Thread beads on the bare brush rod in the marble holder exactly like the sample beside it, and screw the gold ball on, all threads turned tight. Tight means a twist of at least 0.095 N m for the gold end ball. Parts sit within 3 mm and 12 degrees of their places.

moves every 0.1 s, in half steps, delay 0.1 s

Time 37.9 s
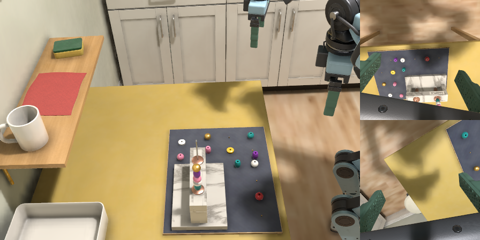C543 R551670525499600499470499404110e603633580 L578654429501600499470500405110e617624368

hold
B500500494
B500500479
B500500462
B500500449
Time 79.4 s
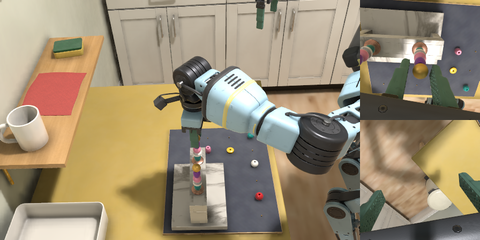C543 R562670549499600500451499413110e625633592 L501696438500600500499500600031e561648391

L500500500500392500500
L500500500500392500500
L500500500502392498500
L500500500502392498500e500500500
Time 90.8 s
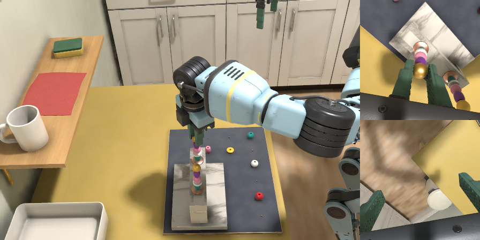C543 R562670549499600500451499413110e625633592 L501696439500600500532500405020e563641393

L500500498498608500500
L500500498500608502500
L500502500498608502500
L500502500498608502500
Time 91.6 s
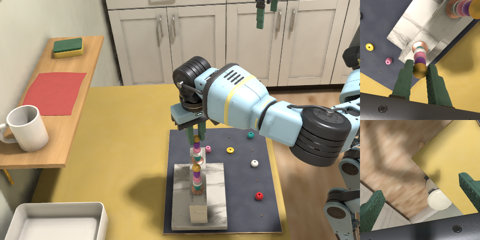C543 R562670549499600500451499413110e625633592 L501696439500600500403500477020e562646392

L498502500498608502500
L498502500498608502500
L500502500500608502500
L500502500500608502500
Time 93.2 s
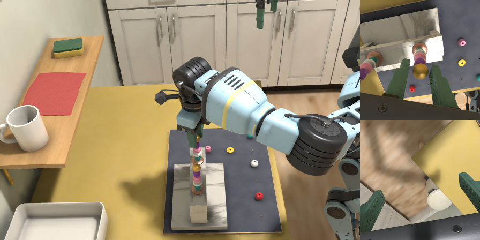C543 R562670549499600500451499413110e625633592 L501697438500600500529500596030e561650391

L500500500502394498500
L500500500502392500500
L502500500500392498500
L500498500500392498500
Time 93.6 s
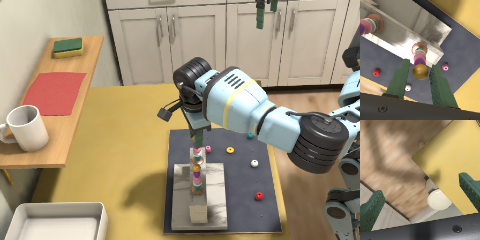C543 R562670549499600500451499413110e625633592 L501697438500600500450500587030e561648391

L500500500500392498500
L500500500500392498500e500498500
L500500500500392500500
L500500500500392500500
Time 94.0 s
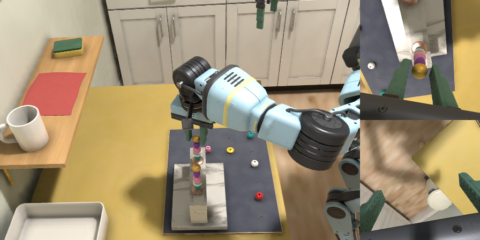C543 R562670549499600500451499413110e625633592 L501696439500600500402500522030e562647391

L500500500502392498500
L500500500502392498500
L500500500500392498500
L500498500500392498500
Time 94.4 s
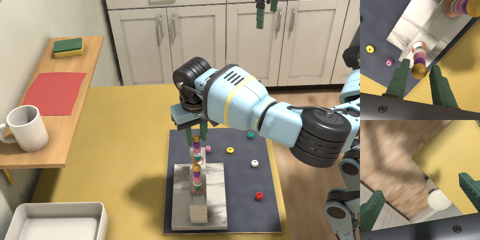C543 R562670549499600500451499413110e625633592 L501697438500600500418500443030e562645392

L500500500502392500500
L500500500502392500500
L500500500500392498500
L500500500500392498500e500496504
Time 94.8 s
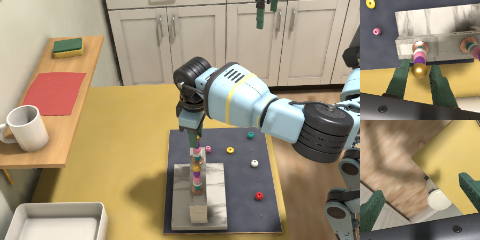C543 R562670549499600500451499413110e625633592 L501697438500600500487500401030e563642393

L500500500502392498500
L500500500502392498500
L500498500500392500500
L500500500500392500500
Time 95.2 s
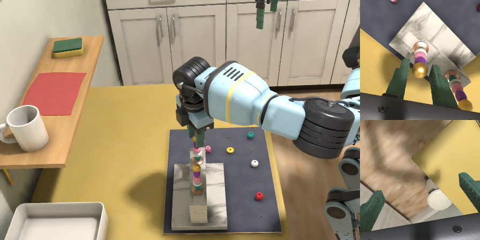C543 R562670549499600500451499413110e625633592 L501696438500600500564500423030e564640394

L500500500502392498500
L500500500502392498500
L500500500500392498500
L500500500500392500500
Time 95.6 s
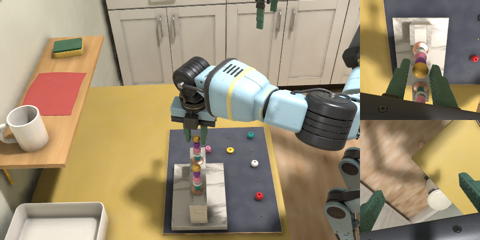C543 R562670549499600500451499413110e625633592 L501697438500600500600500495030e565636395

L500500500500392500500
L498498500502400500500
L500498500502438500500
L500500500
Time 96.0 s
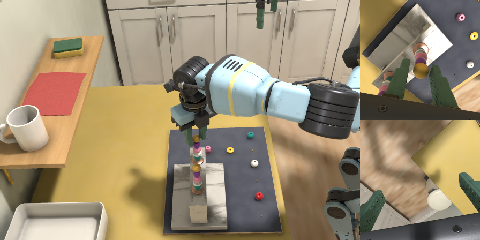C543 R562670549499600500451499413110e625633592 L501696438500600500581500559030e566632397

hold
L500500500500500500486
hold
hold
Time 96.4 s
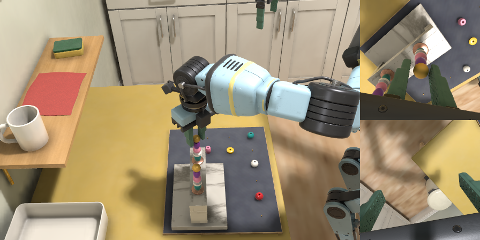C543 R562670549499600500451499413110e625633592 L501696439500600500580500560021e566632397

hold
L500500500500508500500
L500500500498546500500
L500502500498586500500
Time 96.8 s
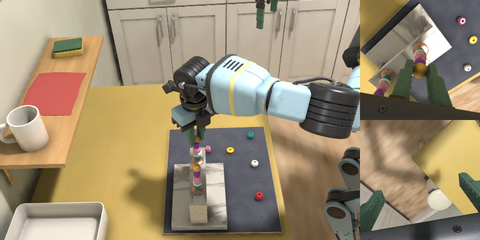C543 R562670549499600500451499413110e625633592 L501696439500600500588500547020e566633397

L500502500500604500500
L500500498500608500500
L500500500498608502500
L500502500498608502500
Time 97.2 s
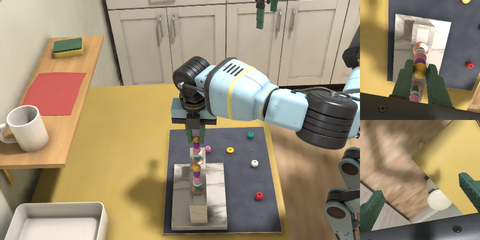C543 R562670549499600500451499413110e625633592 L501696438500600500595500469020e564638394

L500502500500608500500
L500502500500608500500
L500502500498608502500
L500502500498608502500
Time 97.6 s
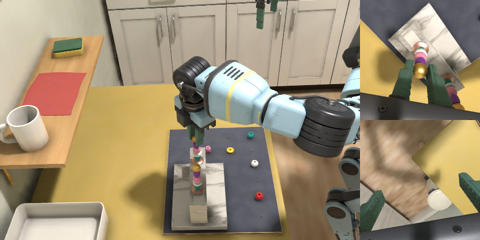C543 R562670549499600500451499413110e625633592 L501696439500600500541500409020e563641393

L500502500498608500500
L500502498500608500500
L500502498500608502500
L500502500498608502500
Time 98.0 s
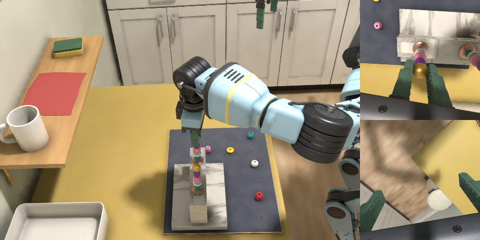C543 R562670549499600500451499413110e625633592 L501696439500600501461501408020e563644392

L498502500498608502500
L498502500498608502500
L500502498498608502500
L500502498498608502500
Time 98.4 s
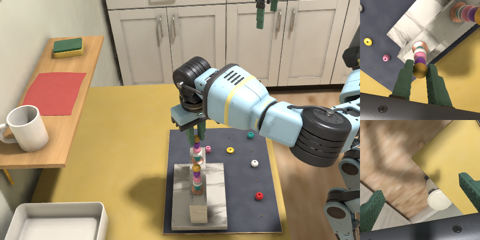C543 R562670549499600500451499413110e625633592 L501696439500600500406500467020e562646392

L498502500500608502500
L498502500500608502500
L500502500498608502500
L500502500498608502500
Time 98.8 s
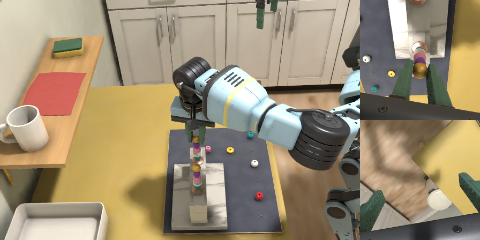C543 R562670549499600500451499413110e625633592 L501696438500600500412500547020e562647391

L500502500500608502500
L500502500500608502500
L500502500500608502500
L500502500500608500500
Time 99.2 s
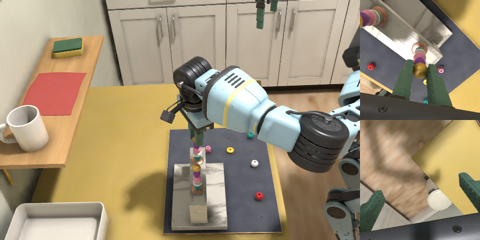C543 R562670549499600500451499413110e625633592 L501696438500600500465500594020e561648391

L498502500500608500500
L500502500500600502511
L500502500500562502500
L500502500500522500500
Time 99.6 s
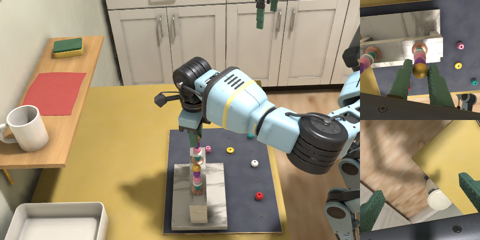C543 R562670549499600500451499413110e625633592 L501697438500600500541500591031e561649391

hold
hold
hold
L500498500500454500500e498504500
L500498500500408500500
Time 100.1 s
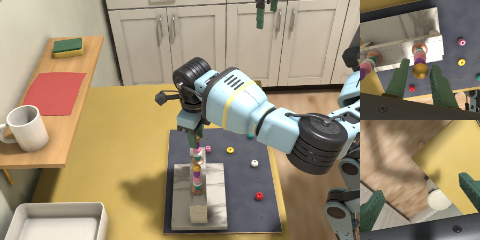C543 R562670549499600500451499413110e625633592 L501697439500600500529500596031e561650391

L500500500500392498500
L500500500500392498500
L500500500500392500500
L500500500500392500500
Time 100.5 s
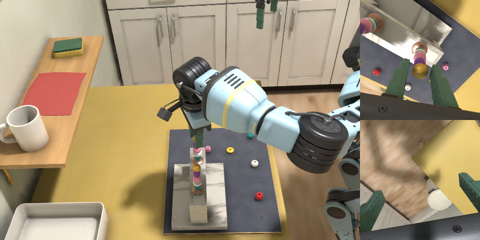C543 R562670549499600500451499413110e625633592 L501697438500600500449500586031e561648391

L500500500502392498500
L500500500502392498500
L500500500500392498500e500498502
L500500500500392498500
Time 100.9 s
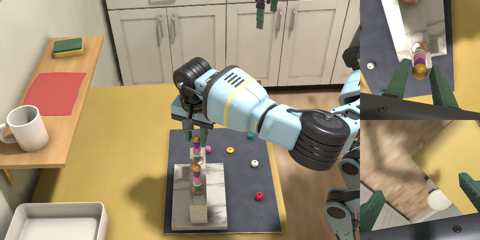C543 R562670549499600500451499413110e625633592 L501697439500600500402500521031e562647391

L498500500500392498500
L500498500500392500500
L500500500500392500500
L500500500502392498500
